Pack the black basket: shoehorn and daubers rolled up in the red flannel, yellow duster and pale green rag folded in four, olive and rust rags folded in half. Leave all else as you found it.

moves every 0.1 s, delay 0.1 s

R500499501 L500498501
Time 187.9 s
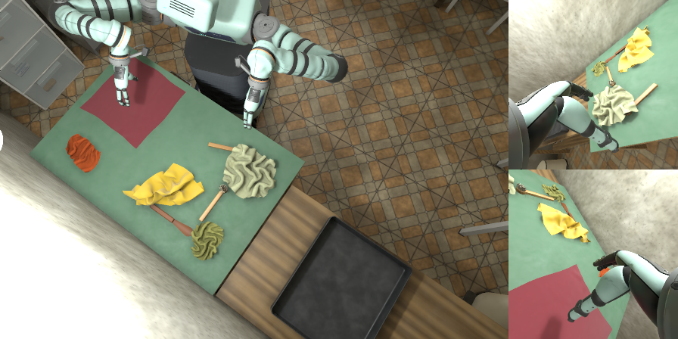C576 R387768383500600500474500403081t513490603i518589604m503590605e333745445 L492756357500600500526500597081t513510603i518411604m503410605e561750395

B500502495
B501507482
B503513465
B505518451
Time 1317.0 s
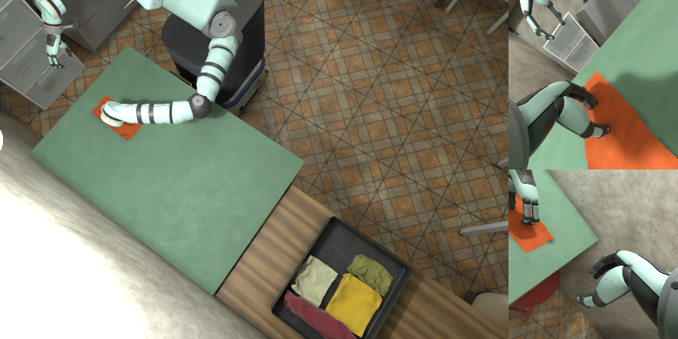C576 R316782424499600498454498411040t513513605i517566605m503566605e304747517 L357810378500600500582500443037t513487604i518437605m504437605e447771372

L498501502t500495500i500504500m500505500
L498501502t500495500i500504500
L499501502t500495500i500504500m500505500
L499501502t500494500i500504500m500504500
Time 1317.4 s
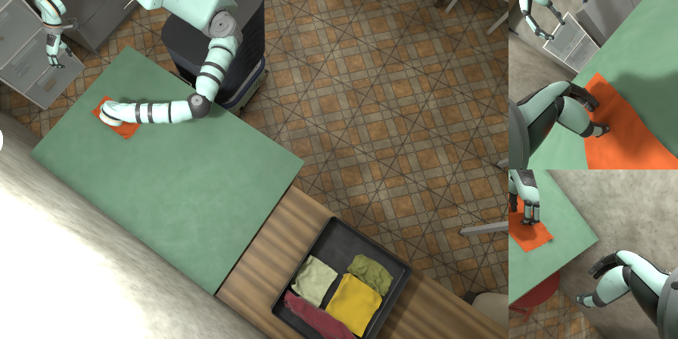C576 R316782424499600498454498411040t513513605i517566605m503566605e304747517 L356810379500600500582500443031t513486605i518442605m504442605e446771372

L499501502m500505500
L499501502t500493499i500504500m500505500
L498502502t500498499i500504500m500505500
L498502502i500504500m500505500
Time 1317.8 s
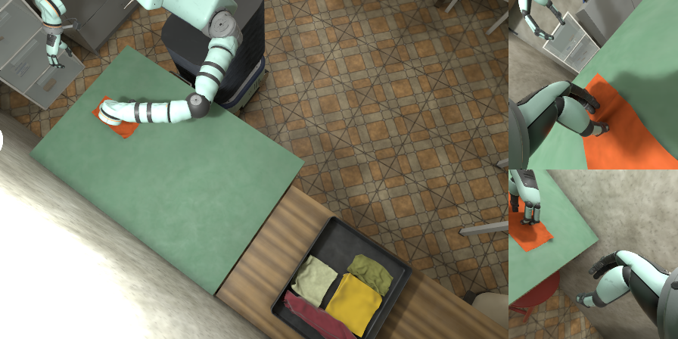C576 R316782424499600498454498411040t513513605i517566605m503566605e304747517 L355810379500600500582500443024t512484605i518446605m504448605e445771373

L499501502i500504500m500505500
L499501502i500503500m500504500
L499501502i500503500m500505500
L500501501i500503500m500504500
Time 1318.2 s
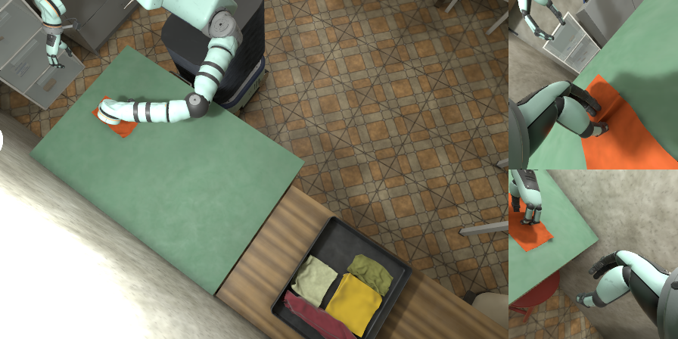C576 R316782424499600498454498411040t513513605i517566605m503566605e304747517 L354810380500600500582500443019t512484604i518452605m504453605e444771373

Lm500504500
Li500503500m500504500
Lm500504500
Li500503500m500504500
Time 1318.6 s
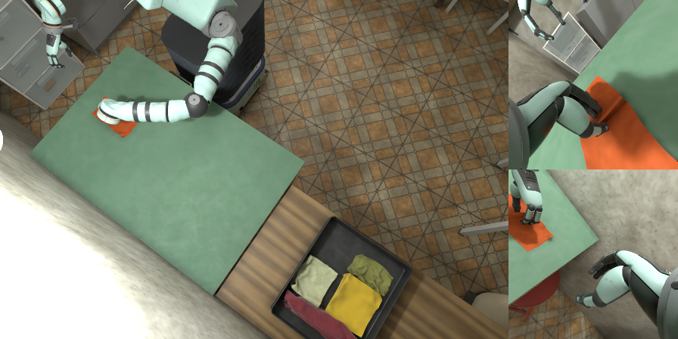C576 R316782424499600498454498411040t513513605i517566605m503566605e304747517 L354810380500600500582500443015t512484604i518455605m504458605e444771373

Li500503500m500504500
Li500503500
Li500503500
Li500503499
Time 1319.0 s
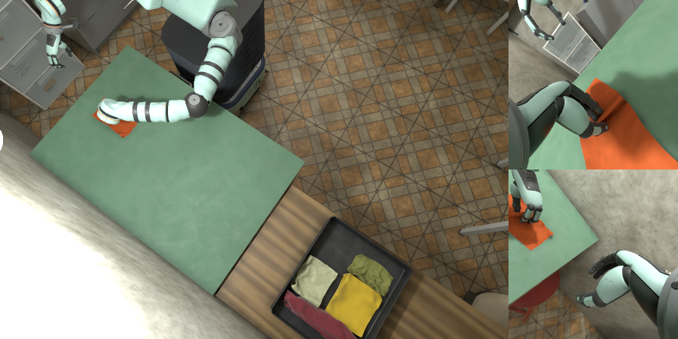C576 R316782424499600498454498411040t513513605i517566605m503566605e304747517 L354810380500600500582500443011t512484604i518459605m504462605e444771373

Li500503499
Lt501487498i499504498m500502498
Lt503474494i498510495m501506497
Lt504464486i498517490m501510494
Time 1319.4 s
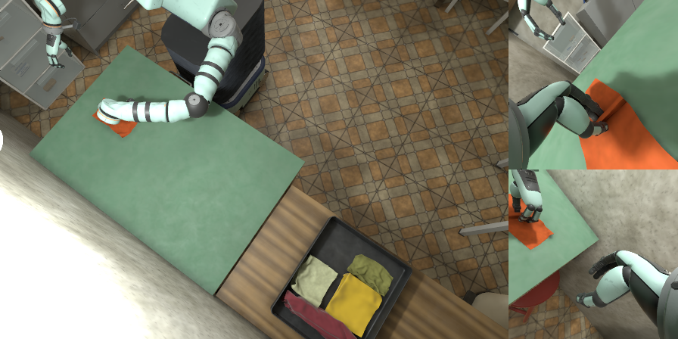C576 R316782424499600498454498411040t513513605i517566605m503566605e304747517 L354810380500600500582500443004t512480604i517463603m504463604e444771373

L501499500t504469487i498517490m501510495
Lt504469486i497517490
L501499501t504469486i497518489
L501498501t504467485i497520488
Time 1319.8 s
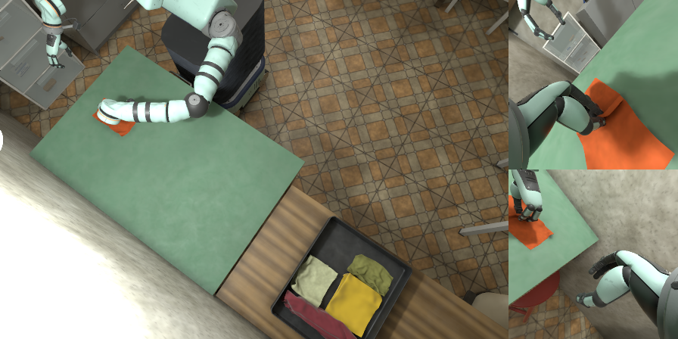C576 R316782424499600498454498411040t513513605i517566605m503566605e304747517 L354810380500600500582500443000t512475604i517463603m504466604e444771373

hold
L501498500t504466484
hold
hold
L501497501
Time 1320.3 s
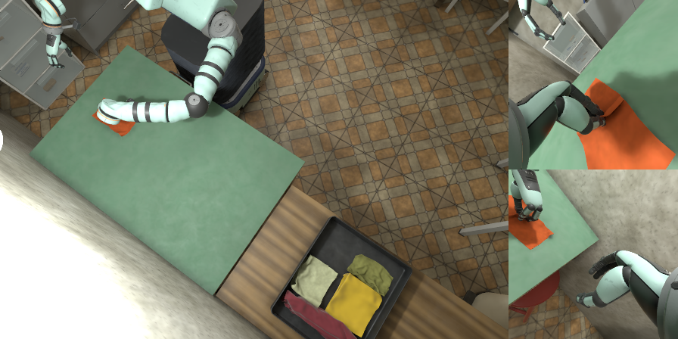C576 R316782424499600498454498411040t513513605i517566605m503566605e304747517 L354810380500600500582500443000t512475604i517464603m504465604e444771373

hold
L502497501
L502494500
L502490500
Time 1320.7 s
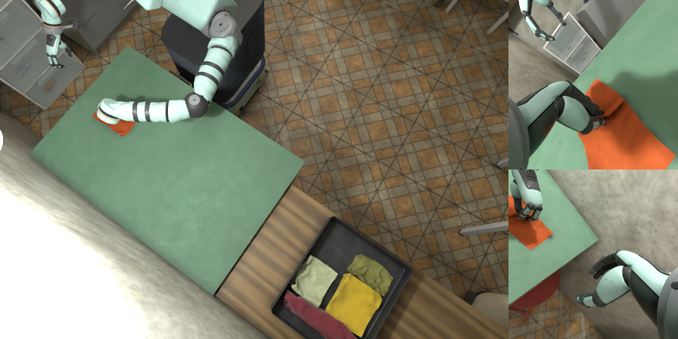C576 R316782424499600498454498411040t513513605i517566605m503566605e304747517 L354809380500600500582500443000t512475604i517464603m504465604e444771373

L502488500
L502488500
L502488500
L503488500
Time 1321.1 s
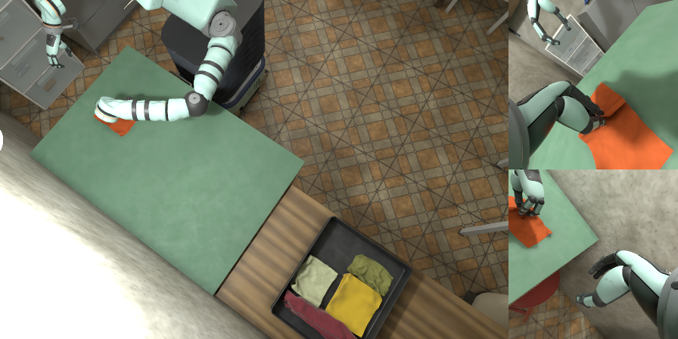C576 R316782424499600498454498411040t513513605i517566605m503566605e304747517 L354804380500600500582500443000t512475604i517464603m504465604e444768373

L503488500
L502488500
L502488499
L502488500
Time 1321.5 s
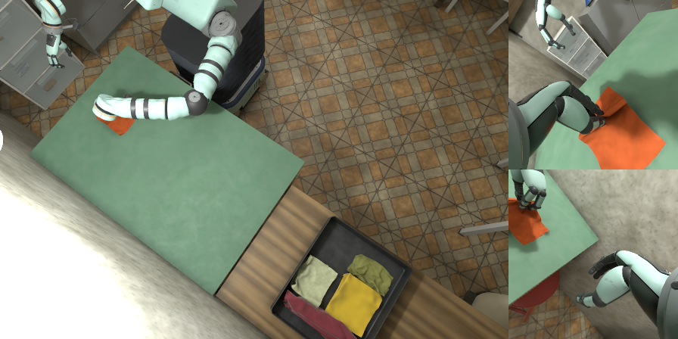C576 R316782424499600498454498411040t513513605i517566605m503566605e304747517 L355800379500600500582500443000t512475604i517463604m504465604e445766373

L502490500
hold
hold
hold
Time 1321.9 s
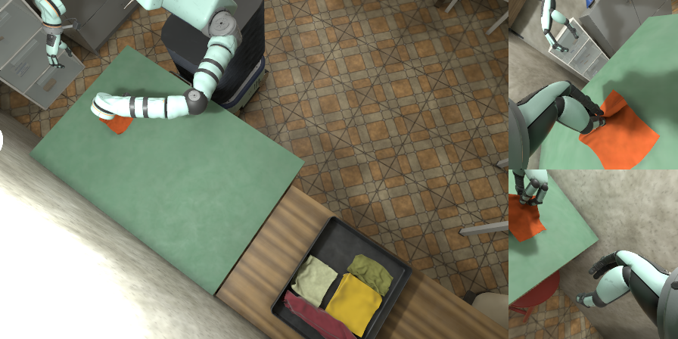C576 R316782424499600498454498411040t513513605i517566605m503566605e304747517 L355797379500600500582500443000t512475604i518463604m504465604e445765373

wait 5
L503488501
L504478501500499500500
L505473501500498501500
L506473501
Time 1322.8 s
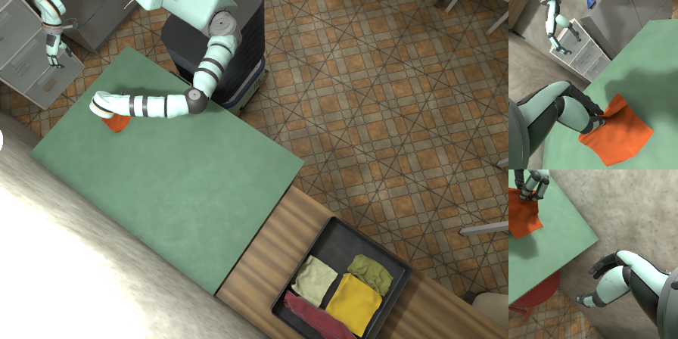C576 R316782424499600498454498411040t513513605i517566605m503566605e304747517 L356792379500600500583500444000t512475604i518463604m504465604e445761373

L509474500501499500500
L512475499501498500500
L514479500500495501500e513488498
L516483500500491501500
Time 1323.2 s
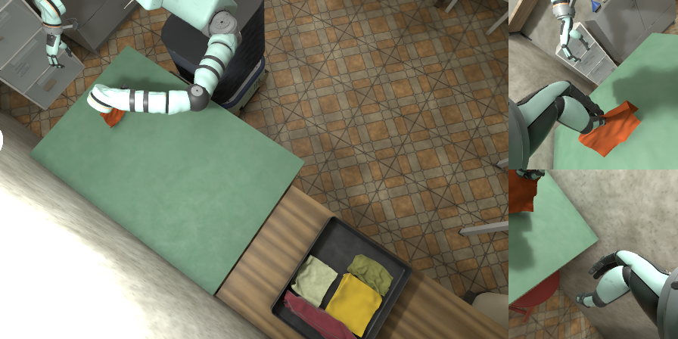C576 R316782424499600498454498411040t513513605i517566605m503566605e304747517 L360781379499600501584502446000t512475604i518463604m504465604e450755373

L517487499501488500500
L518488499501486500500
L520489499500486500500
L522490498500486500500
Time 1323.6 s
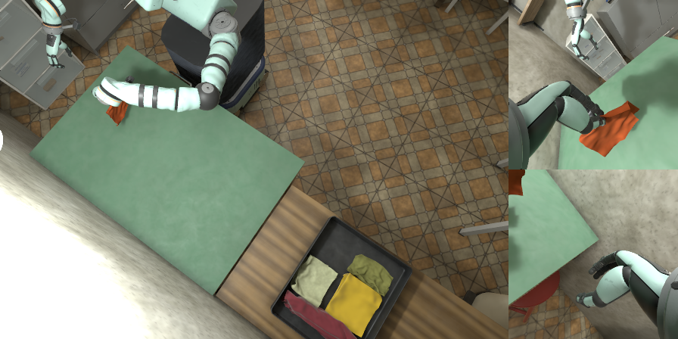C576 R316782424499600498454498411040t513513605i517566605m503566605e304747517 L367776379498600501593502463000t512475604i518463604m504465604e461751372

L523491498500486500500
L523492498500486500500
L523492499501486500500
L523493500501486500500
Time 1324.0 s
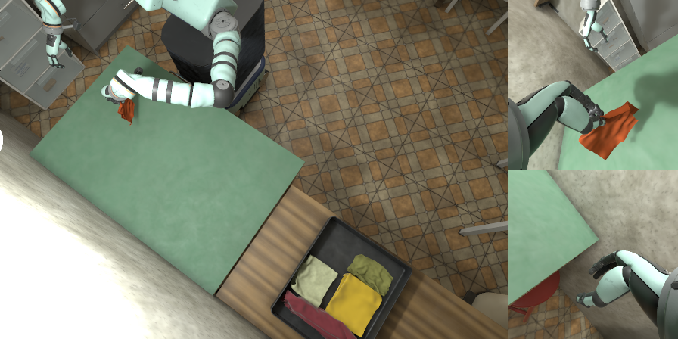C576 R316782424499600498454498411040t513513605i517566605m503566605e304747517 L377772378497600500599503485000t512474604i518463604m504465604e473747372

L522494499500486500500
L521494500500486500500
L519495500500486500500
L518496500500486500500
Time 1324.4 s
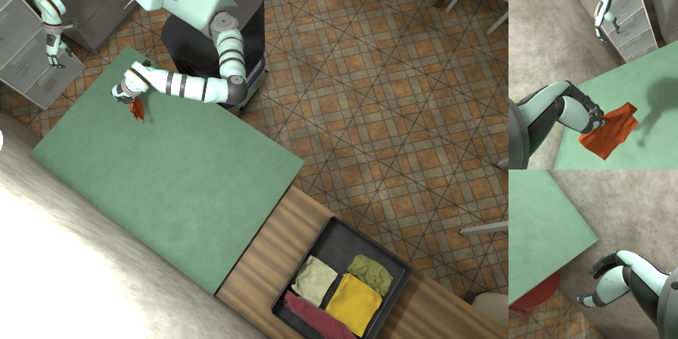C576 R316782424499600498454498411040t513513605i517566605m503566605e304747517 L386770377496600500600504507000t512474604i518463604m504465604e483744374

L518496501500486500500
L518496501500486500500
L518497501500486499500
L518497501500486499500
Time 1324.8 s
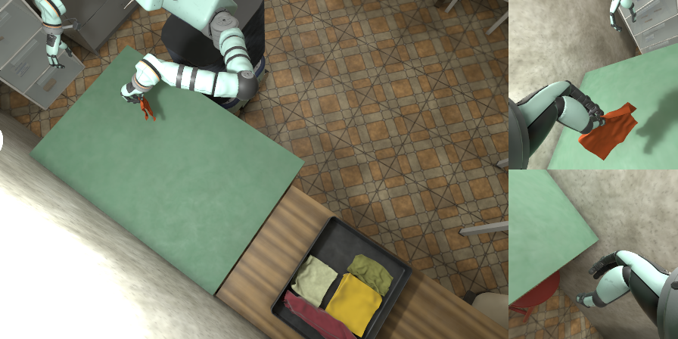C576 R316782424499600498454498411040t513513605i517566605m503566605e304747517 L394770377496600499596504528000t512474604i518463604m504465604e491742377

L518497501500486500500
L518498501500486500500
L518498501500486499500e511495506
L518497502500486499500
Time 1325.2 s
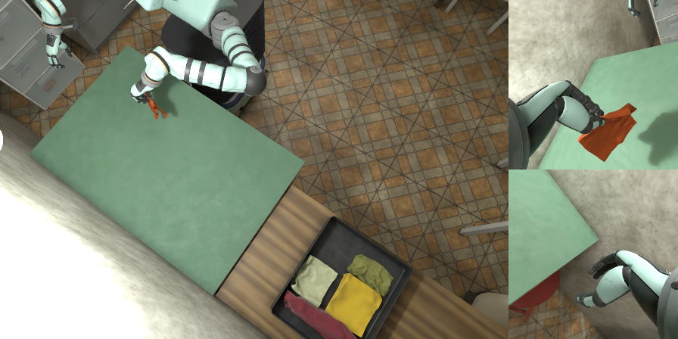C576 R316782424499600498454498411040t513513605i517566605m503566605e304747517 L402769377497600498587504548000t512474604i518463604m504465604e497741380

L518497502500486500500
L516498501500487500500
L510498501500492500500
L504498501
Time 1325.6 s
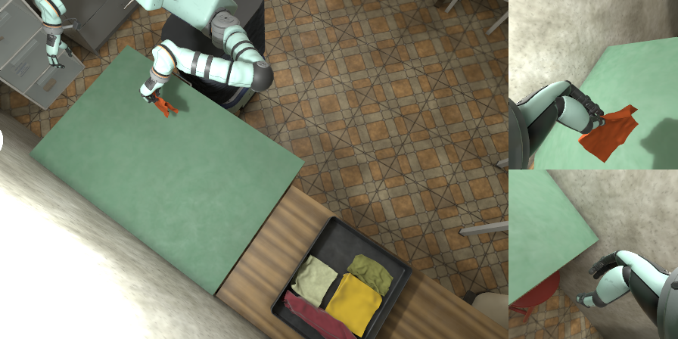C576 R316782424499600498454498411040t513513605i517566605m503566605e304747517 L409769377497600497576504565000t512474604i518463604m504465604e501740383

L501498501500499499500
hold
L500499501
hold
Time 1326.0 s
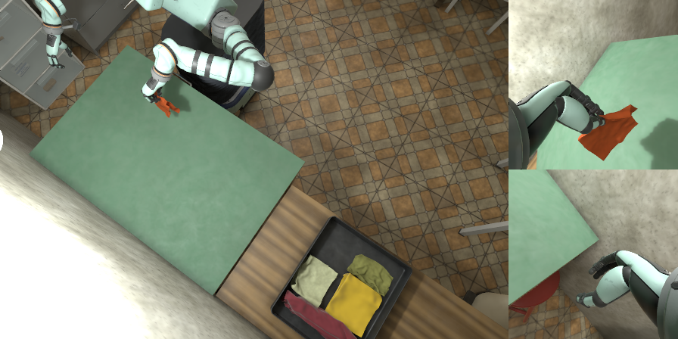C576 R316782424499600498454498411040t513513605i517566605m503566605e304747517 L409769377498600497575504566000t512474604i518463604m504465604e501739382

hold
B500502500
B500507500
B499512500
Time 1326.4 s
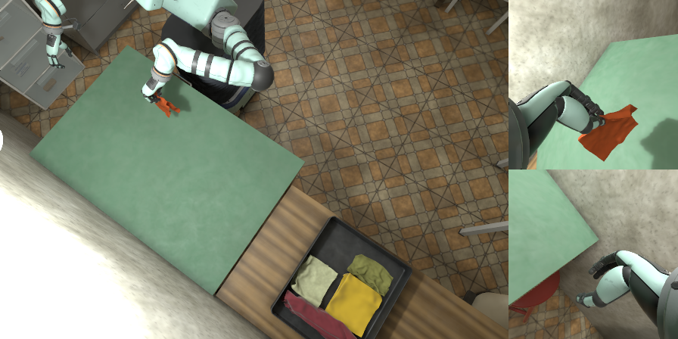C576 R316782424499600498454498411040t513513605i517566605m503566605e305747516 L409769377498600497575503566000t512474604i518463604m504465604e502739382

B498518500
B498524500
B498529500
B498535500
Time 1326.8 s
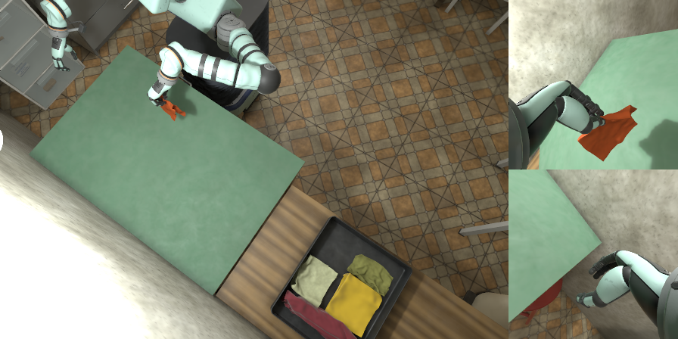C576 R324782419499600498454498411040t513513605i517566605m503566605e313747511 L417769373498600497575503566000t512474604i518463604m504465604e510739377

B497540500
B497544500
Lt505467484 B497548500
B496553500
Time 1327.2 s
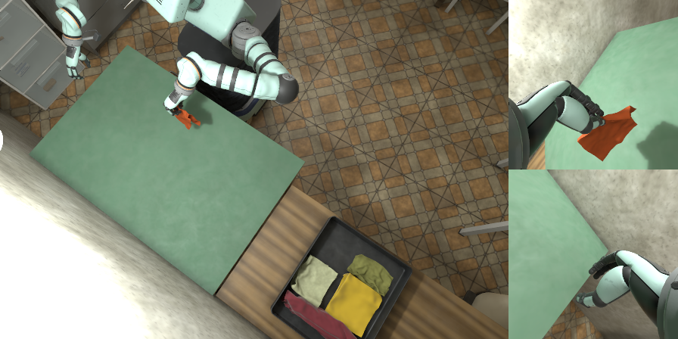C576 R339782410499600498454498411040t513513605i517566605m503566605e330747501 L432769363498600497575503566000t512474604i518463604m504465604e527739366

B496557500
B496560501
B495563501
B495566500
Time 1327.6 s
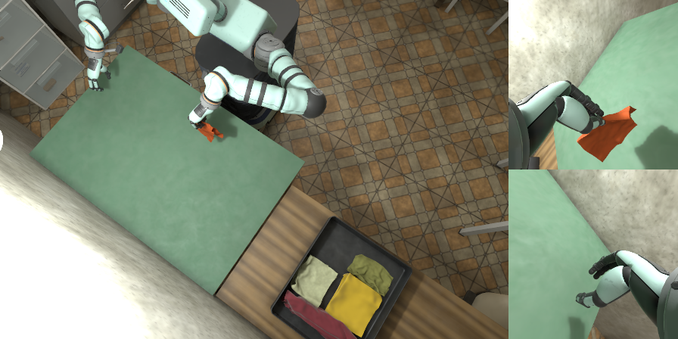C576 R362782396499600498455498411040t513513605i517566605m503566605e352747487 L455769350498600497575503566000t512474604i518463604m504465604e550739353

B495568500
B495570500
B495571500
B495571500
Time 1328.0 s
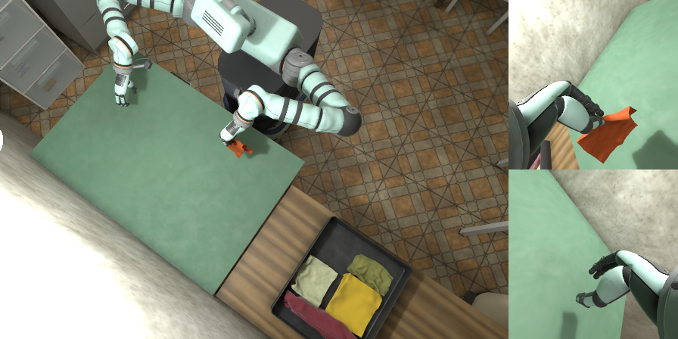C576 R388782381499600498455498411040t513513605i517566605m503566605e379747471 L481769334498600497575503566000t512474604i518463604m504465604e576739337

B495572501
B495573501
B495572500
B495571500
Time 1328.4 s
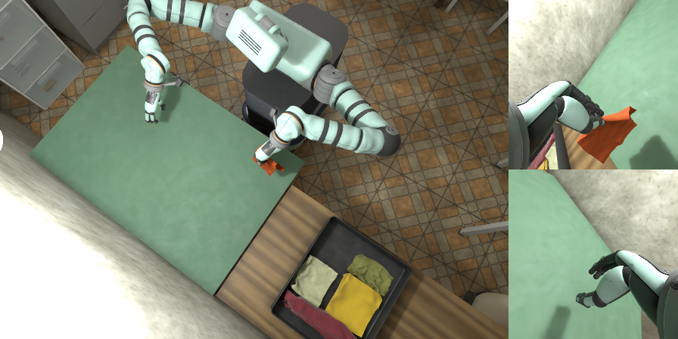C576 R415782364499600498455498411040t513513605i517566605m503566605e406747454 L509769317498600497575503566000t512474604i518463604m504465604e604739320

B495570500
B495568500
B495565500
B495563500
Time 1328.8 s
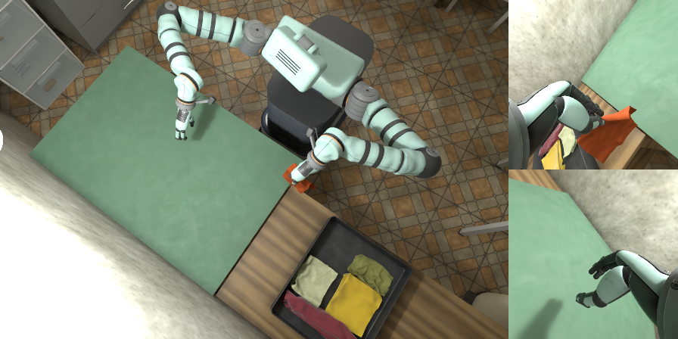C576 R442782348499600499455498411040t513513605i517566605m503566605e432747439 L535769301498600497575503566000t512474604i518463604m504465604e630739305

B496560500
B496556500
B496553501
B497549501
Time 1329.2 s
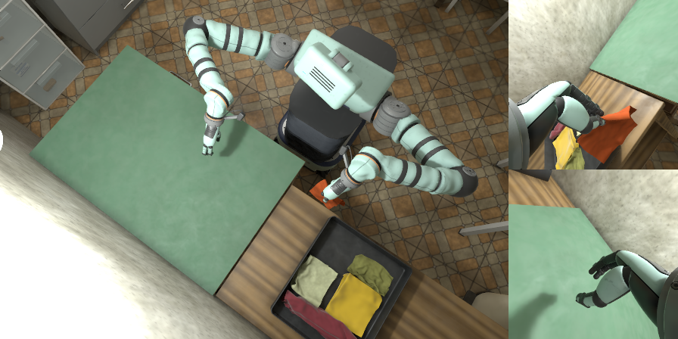C576 R464782334499600499455498411040t513513605i517566605m503566605e454747426 L558769288498600498575503566000t512474604i518463604m504465604e652740292

B497544500
B497539500
B498534500
B498529500
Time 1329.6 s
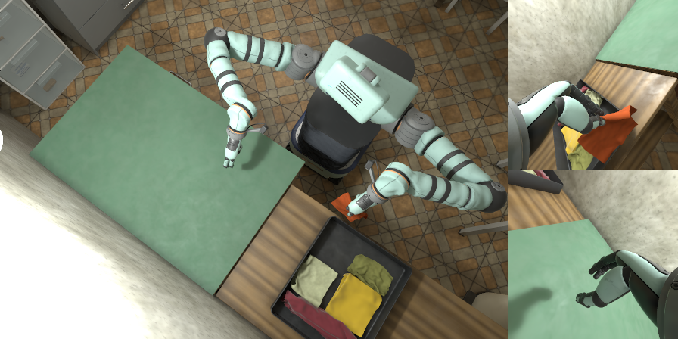C576 R481782324499600499455498411040t513513605i517566605m503566605e469747416 L574769278498600498575503566000t512474604i518463604m504465604e667739283

B498524500
B499518500
B499512500
B499507500
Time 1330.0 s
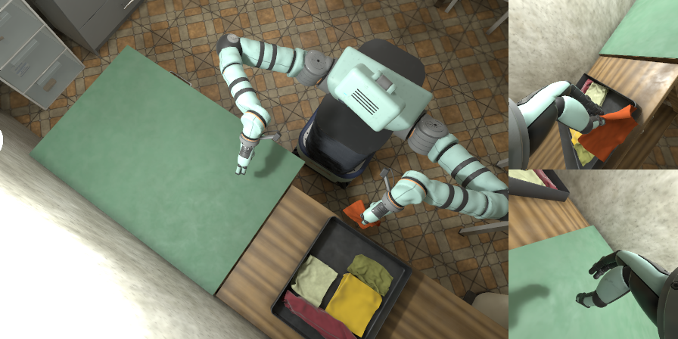C576 R489782319499600499455498411040t513513605i517566605m503566605e477747412 L582769273497600498575504566000t512474604i518463604m503465604e674739278

hold
hold
hold
hold
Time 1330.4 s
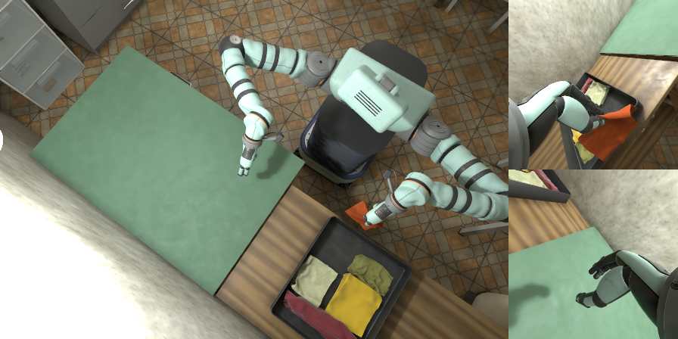C576 R490782319499600498455498411040t513513605i517566605m503566605e477747412 L583769273498600497575503566000t512474604i518463604m503465604e675739278

hold
hold
hold
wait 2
L501500501
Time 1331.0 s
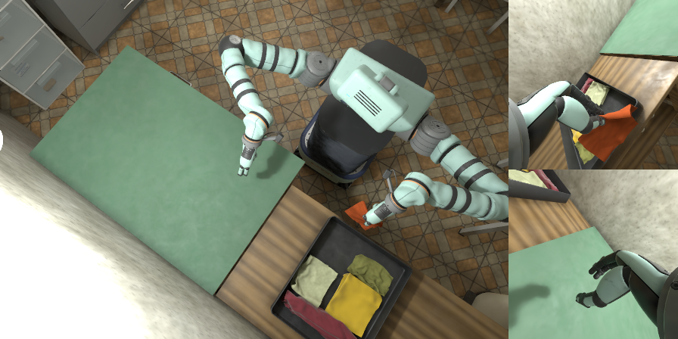C576 R490782319499600498455498411040t513513605i517566605m503566605e477747412 L583769273498600497575503566000t512474604i518463604m503465604e675739278

L501506502500499500500
L502512502500498500500
L502514502500497500500
L502515502500497500500
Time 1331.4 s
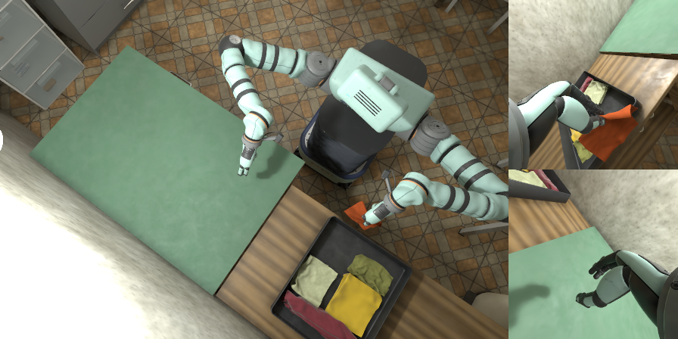C576 R490782319499600498455498411040t513513605i517566605m503566605e477747412 L583773273498600497574503568000t512474604i518463604m503465604e675741278

L501516502500497500500
L501515502500497500500
L502515502501497500500
L502515501501497500500
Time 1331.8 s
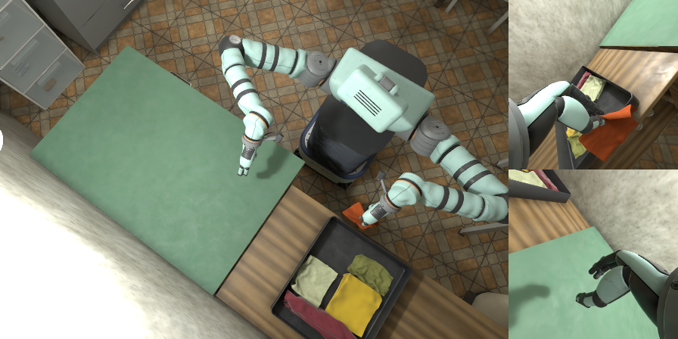C576 R490782319499600498455498411040t513513605i517566605m503566605e477747412 L584780273498600497570503571000t512474604i518463604m503465604e675742277

L501516501500497500500
L500515501500497500500
L499515499501497499500
L498514496501496499500
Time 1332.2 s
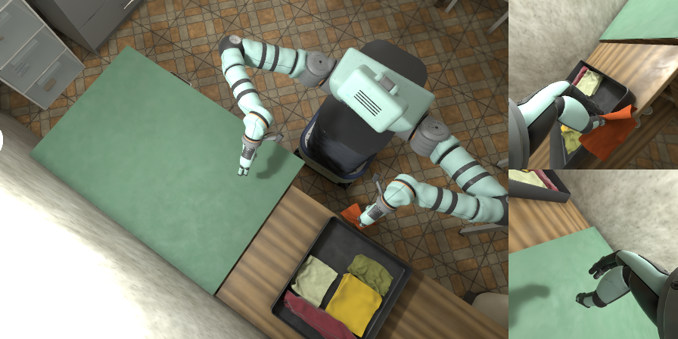C576 R490782319499600498455498411040t513513605i517566605m503566605e477747412 L584788273498600498567502574000t512474604i518463604m503465604e674744275

L496511492500496499500
L493508490500497500500
L492507489501497500500
L492507489501497500500
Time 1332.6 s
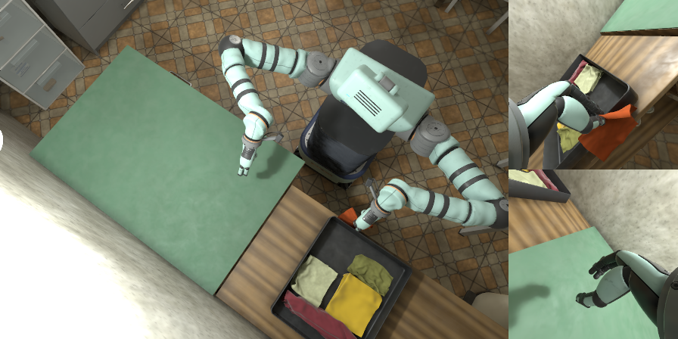C576 R490782319499600498455498411040t513513605i517566605m503566605e477747412 L581793269500600500563501578000t512474604i518463604m503465604e670746273

L492506489500497500500
L492506488500497499500
L492506488500497499500
L492506489500498500500
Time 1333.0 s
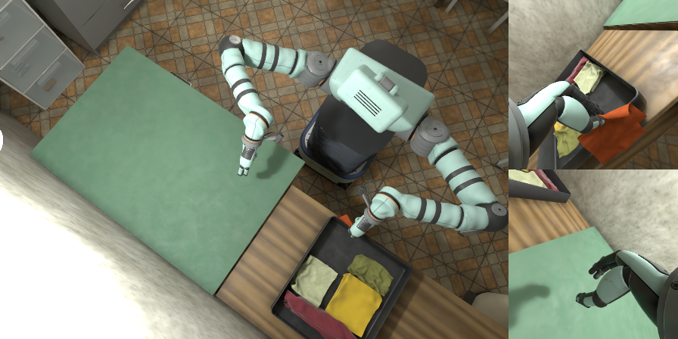C576 R490782319499600498455498411040t513513605i517566605m503566605e477747412 L577797264501600501559499581000t512474604i518463604m503465604e665747271

L492506489501498500500
L492506488501498500500e487503496
L492506488500498500500e488503496
L493506489500498500500e489504496
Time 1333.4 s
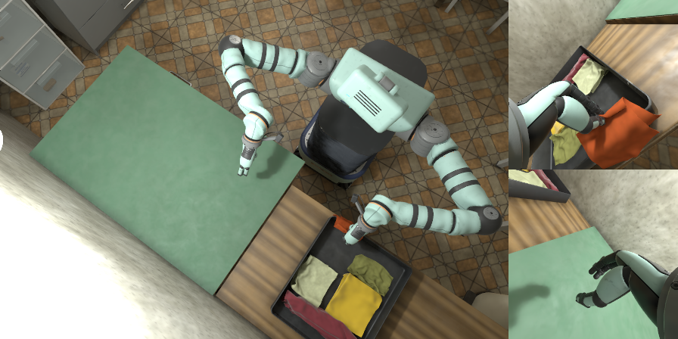C576 R490782319499600498455498411040t513513605i517566605m503566605e477747412 L573800258502600502557497582000t512474604i518463604m503465604e660748269

L493507489501498499500
L492507488501498499500
L492506488501498499500
L492506489502499499500
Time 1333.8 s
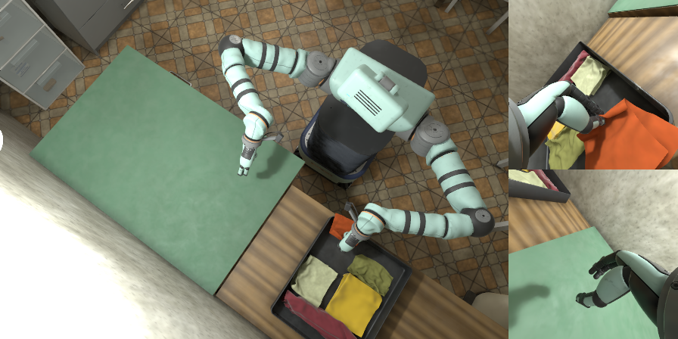C576 R490782319499600498455498411040t513513605i517566605m503566605e477747412 L570804253503600504554495584000t512474604i518463604m503465604e656750268

L492507489
L492507489502500499500
L492506488502499499500
L492506488502499499500
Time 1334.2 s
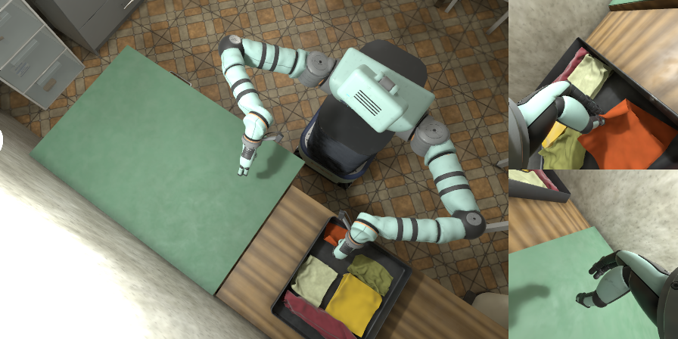C576 R490782319499600498455498411040t513513605i517566605m503566605e477747412 L566808248505600508553490584000t512474604i518463604m503465604e651753267

L492505488502500499500
L492504489502500498500
L493504490502500498500
L495503492502500499500
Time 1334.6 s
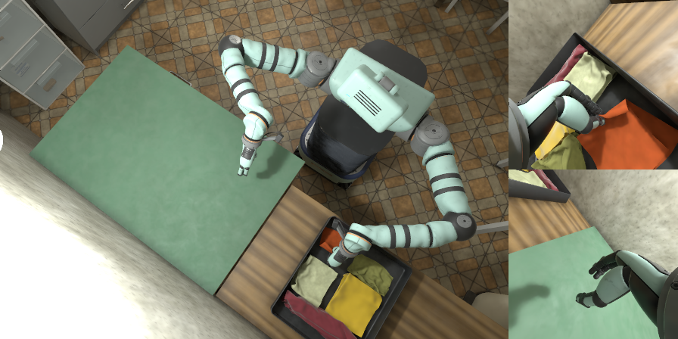C576 R490782319499600498455498411040t513513605i517566605m503566605e477747412 L562811242508599512552486584000t512474604i518463604m503465604e645755266

hold
L500498499
hold
hold
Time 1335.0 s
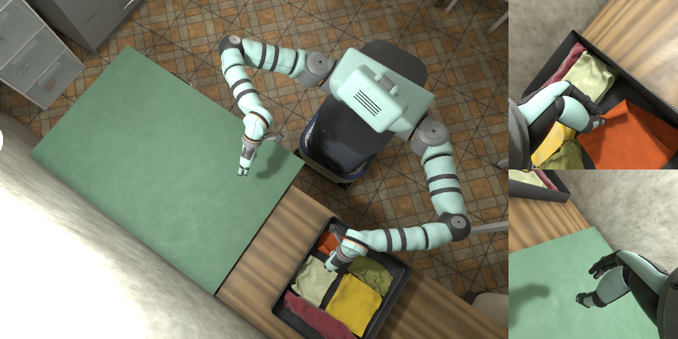C576 R490782319499600498455498411040t513513605i517566605m503566605e477747412 L561811240509599513552484584000t512474604i518463604m503465604e644755266

L501499499500501500500
L502500497500503500500
L502500496500503500500
L502499496500503500500
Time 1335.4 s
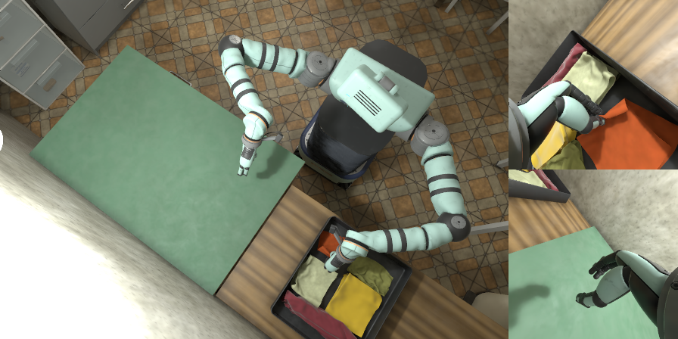C576 R490782319499600498455498411040t513513605i517566605m503566605e477747412 L561812239509599513555484582000t512474604i518463604m503465604e644756265

L502498498
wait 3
L501499500
Lt505467485
Lt504472489i498514492m501503496
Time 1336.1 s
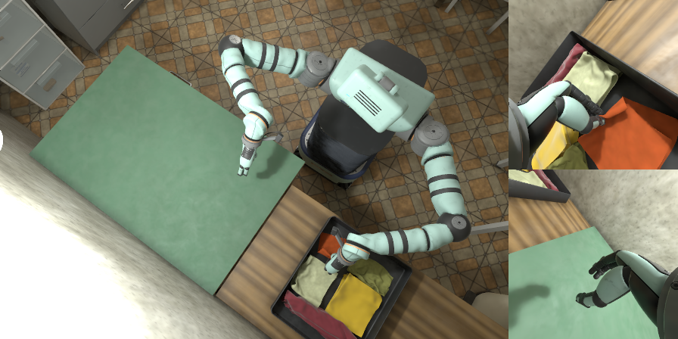C576 R490782319499600498455498411040t513513605i517566605m503566605e477747412 L562812238509599513556484581000t512474604i518463604m503465604e645757265

Lt502488497i500497499m500489501
Lt501503500i500484502m499482501
Lt500507500i500481501m500483501
Lt500511501i500482500m501486500
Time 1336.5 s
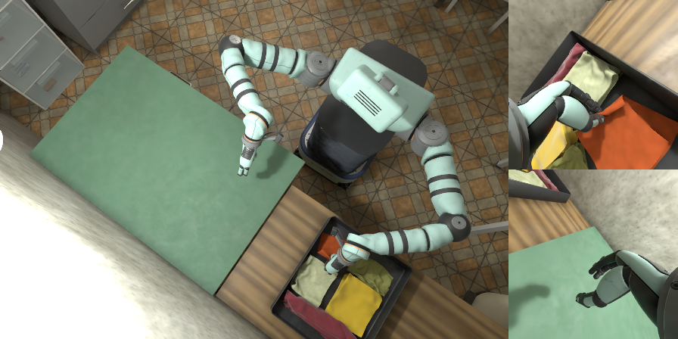C576 R490782319499600498455498411040t513513605i517566605m503566605e477747412 L562812238509599513556484581006t513471603i518453605m502452605e645757265

Lt500506501i500492500
Li500498500
hold
Li500501500
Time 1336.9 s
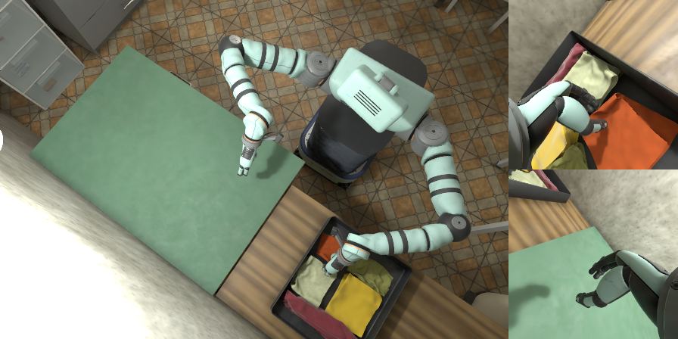C576 R490782319499600498455498411040t513513605i517566605m503566605e477747412 L562812238509599513556484581025t513479605i518442605m504442605e645757265

hold
hold
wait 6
L501490501498500501500
L502481502497500502500
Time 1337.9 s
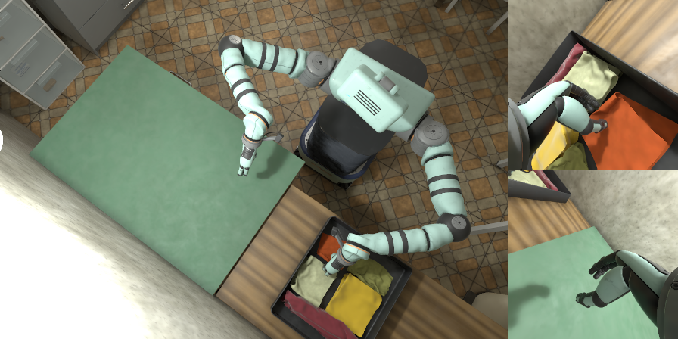C576 R490782319499600499455498411040t513513605i517566605m503566605e477747412 L562811238509599512556485581025t513479605i518442605m504442605e645756266

L505478502497501503500
L508480502497502503500
L512484502498504502500
L515487503498505501500
